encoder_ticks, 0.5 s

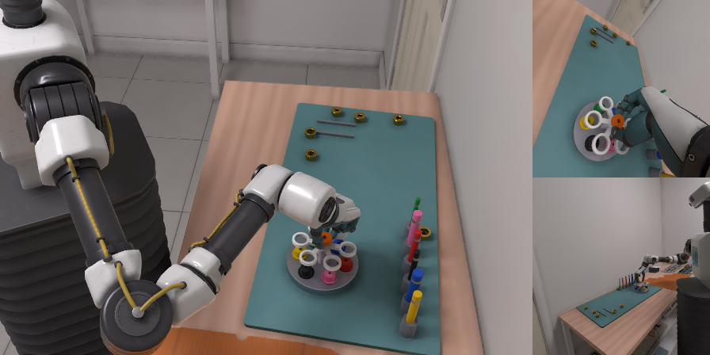R joints -2 65 125 67 -63 -1, 425 -335 103, 0 -1 -100, 84 54 0, 20, tips 16 27 124, 24 63 125, 7 62 125, -10 42 56, -22 42 51. Torso joints 315. Base. Camera 29 -974 970, 28 66 -69, 92 -39 0
2024,2790,3468,2806,1336,2035,20,16,27,124,24,63,125,7,62,125,-10,42,56,-22,42,51,315,0,0,2048

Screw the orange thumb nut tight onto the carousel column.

2026,2635,3535,2491,1181,2354,6,17,40,120,23,55,123,6,56,123,-11,43,56,-21,41,52,315,0,0,2048
